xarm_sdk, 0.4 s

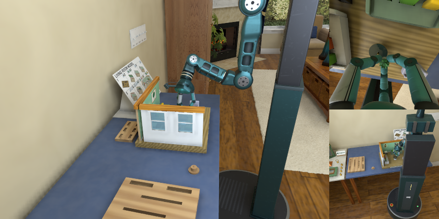R 340 140 105, 3 7 -100, -11 -99 -7, 16, tips 0 -15 151, 14 8 151, -15 9 151. Base. Camera -61 1133 631, 41 -80 -44, -90 -44 -5
arm.set_servo_cartesian([340.3, 139.8, 104.7, -176.0, -1.2, -6.3])
arm.set_gripper_position(90)
arm.move_thumb(0.0, -14.8, 151.4)
arm.move_index(13.7, 7.9, 151.5)
arm.move_middle(-15.3, 8.8, 151.3)
base.move(0.0, 0.0, 0.0)

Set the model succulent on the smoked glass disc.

arm.set_servo_cartesian([328.7, 158.1, 93.6, -177.6, -0.8, 1.5])
arm.set_gripper_position(6)
arm.move_thumb(0.0, -7.2, 148.2)
arm.move_index(2.6, 2.9, 146.2)
arm.move_middle(-3.0, 2.3, 145.1)
base.move(0.2, 0.0, 0.0)
